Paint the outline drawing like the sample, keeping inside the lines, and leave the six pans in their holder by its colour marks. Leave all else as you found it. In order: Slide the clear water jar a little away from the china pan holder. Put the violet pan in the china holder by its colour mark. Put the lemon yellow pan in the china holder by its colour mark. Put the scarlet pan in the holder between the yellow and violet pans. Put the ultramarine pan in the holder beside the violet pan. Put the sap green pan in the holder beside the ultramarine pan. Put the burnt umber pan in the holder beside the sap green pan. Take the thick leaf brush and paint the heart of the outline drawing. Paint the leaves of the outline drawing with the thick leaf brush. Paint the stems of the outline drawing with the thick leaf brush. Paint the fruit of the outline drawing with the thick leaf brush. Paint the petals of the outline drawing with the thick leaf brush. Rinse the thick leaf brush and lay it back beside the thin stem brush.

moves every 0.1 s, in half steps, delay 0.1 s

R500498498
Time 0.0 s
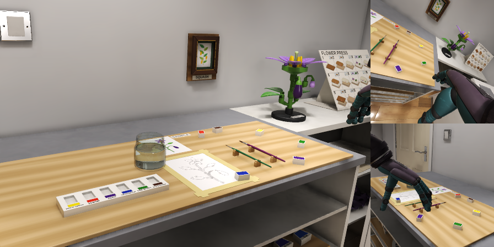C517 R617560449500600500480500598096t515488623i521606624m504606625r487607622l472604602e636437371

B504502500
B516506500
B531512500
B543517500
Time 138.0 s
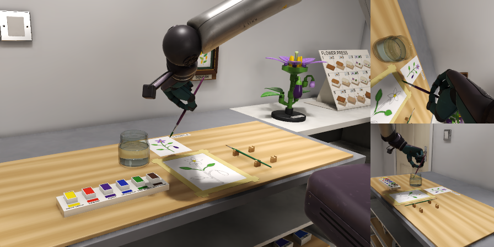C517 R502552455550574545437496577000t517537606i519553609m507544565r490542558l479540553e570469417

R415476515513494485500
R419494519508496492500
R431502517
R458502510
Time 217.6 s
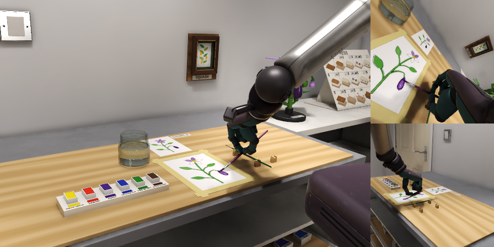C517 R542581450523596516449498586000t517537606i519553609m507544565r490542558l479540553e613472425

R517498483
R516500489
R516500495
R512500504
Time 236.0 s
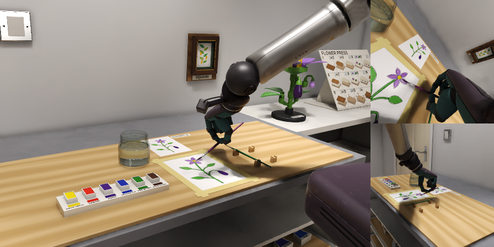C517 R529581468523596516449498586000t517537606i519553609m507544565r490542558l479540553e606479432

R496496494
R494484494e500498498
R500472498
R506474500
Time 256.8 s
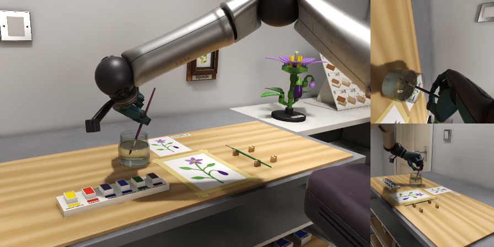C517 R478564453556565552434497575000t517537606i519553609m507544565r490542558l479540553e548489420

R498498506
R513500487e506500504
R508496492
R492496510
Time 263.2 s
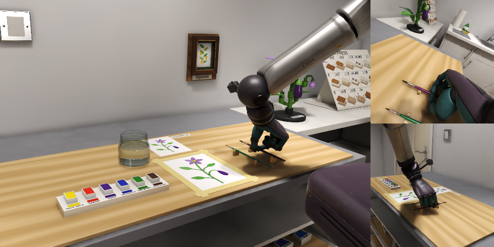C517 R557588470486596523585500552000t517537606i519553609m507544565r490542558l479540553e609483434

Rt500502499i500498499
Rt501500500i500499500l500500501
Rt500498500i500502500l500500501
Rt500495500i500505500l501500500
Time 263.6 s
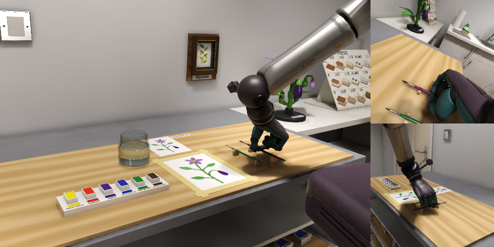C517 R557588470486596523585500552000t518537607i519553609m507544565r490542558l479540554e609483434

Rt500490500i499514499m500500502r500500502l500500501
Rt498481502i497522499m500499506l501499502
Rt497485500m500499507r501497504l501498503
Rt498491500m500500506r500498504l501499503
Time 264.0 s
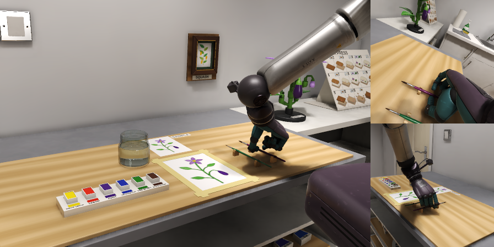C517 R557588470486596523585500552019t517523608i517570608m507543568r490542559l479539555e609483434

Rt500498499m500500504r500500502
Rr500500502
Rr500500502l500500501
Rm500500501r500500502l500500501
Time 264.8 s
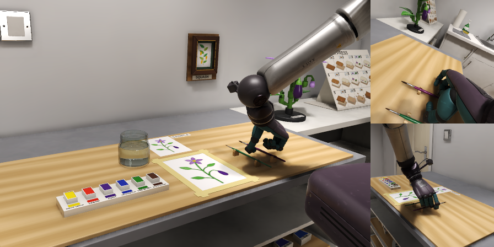C517 R557588470486596523585500552027t516518607i516576608m506543574r490540565l479538559e610482434

R504430488e521456465
R511414470e530444451
R520410451
R527414435
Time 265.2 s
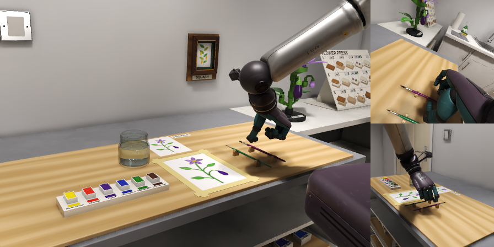C517 R558577468486596523585500552027t516518607i516576608m506543574r490540566l478539559e612476429

R529424431
R525436435
R520456453
R511476474
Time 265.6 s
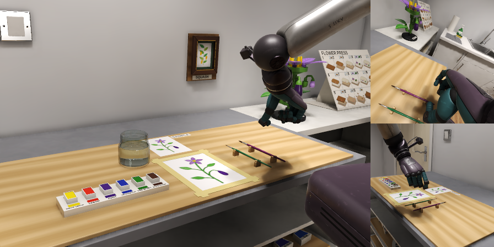C517 R563562456486596523585500552027t516518607i516576608m506543574r490540566l478539559e619462412

hold
hold
hold
hold
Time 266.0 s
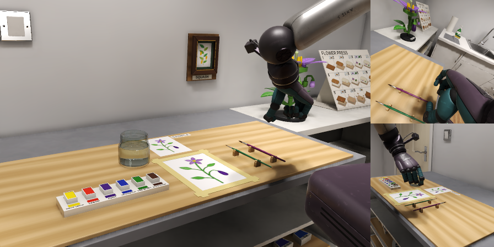C517 R564560454486596523585500552027t516518607i516576608m506543574r490540566l478539559e619461411

hold
hold
hold
hold
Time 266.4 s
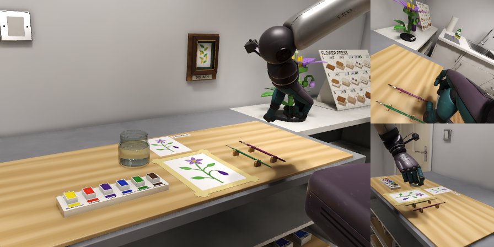C517 R564560454486596523585500552027t516518607i516576608m506543574r490540566l478539559e619461411

hold
hold
hold
hold
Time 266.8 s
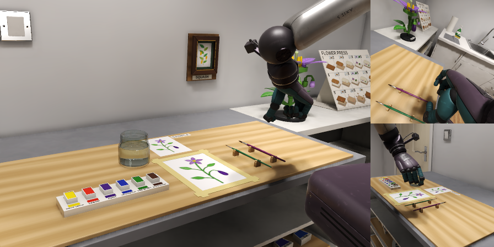C517 R564560454486596523585500552027t516518607i516576608m506543574r490540566l478539559e619461411

hold
hold
hold
hold
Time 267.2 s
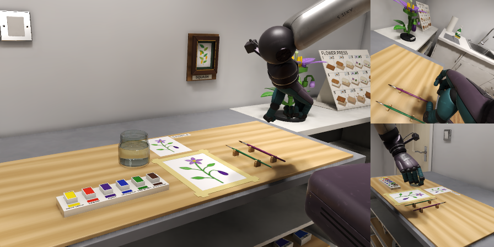C517 R564560454486596523585500552027t516518607i516576608m506543574r490540566l478539559e619461411

done
